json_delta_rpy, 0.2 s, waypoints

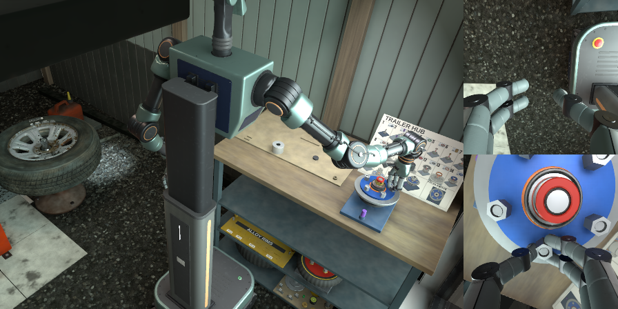R 484 -603 977, 0 0 -100, 84 55 0, 4, tips 0 -9 144, 12 13 146, -12 11 146. L 105 329 659, -2 12 -99, -8 -99 -12, 30, tips 0 24 145, 12 -23 147, -12 -23 147. Base. Camera -889 -731 2028, 64 45 -62, 61 -79 6

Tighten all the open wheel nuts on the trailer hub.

{"right": {"position": {"x": 0.2, "y": 0.1, "z": -0.2}, "rotation": {"roll": 0.0, "pitch": 0.1, "yaw": -8.2}, "grip": 0.00, "thumb": {"thumb_x": 0.0, "thumb_y": 22.5, "thumb_z": -12.5}, "index": {"index_x": 0.0, "index_y": -18.4, "index_z": -8.9}, "middle": {"middle_x": 0.0, "middle_y": -20.4, "middle_z": -9.6}}, "left": {"position": {"x": -0.1, "y": 0.2, "z": -0.1}, "grip": 0.24, "thumb": {"thumb_x": 0.0, "thumb_y": 0.3, "thumb_z": 0.1}, "index": {"index_x": 0.0, "index_y": -0.3, "index_z": 0.1}, "middle": {"middle_x": 0.0, "middle_y": -0.3, "middle_z": 0.1}}, "base": {"forward": 0.0, "left": 0.1, "turn_left": 0.0}}
